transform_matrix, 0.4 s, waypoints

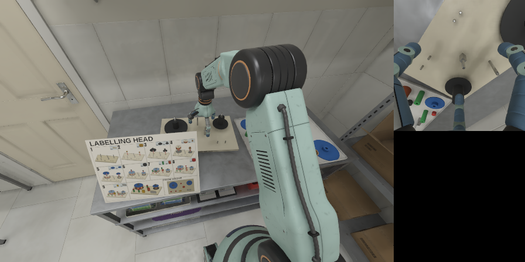R 569 44 981, 1 0 -100, 100 4 1, 126, tips 0 -71 146, 62 36 147, -62 35 147. Base. Head -12 50. Camera 44 194 1564, 63 -14 -76, -21 -98 0
matrix: -0.043 0.999 0.008 0.569 0.999 0.043 0.002 0.044 0.001 0.008 -1.000 0.981; gripper: 0.126; thumb: 0.000 -0.071 0.146; index: 0.062 0.036 0.147; middle: -0.062 0.035 0.147
base: 0.000 0.000 0.000
head: -0.212 0.865

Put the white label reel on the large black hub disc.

matrix: -0.042 0.999 0.000 0.487 0.999 0.042 -0.003 -0.070 -0.003 0.000 -1.000 0.965; index: 0.062 0.035 0.147; middle: -0.062 0.036 0.146
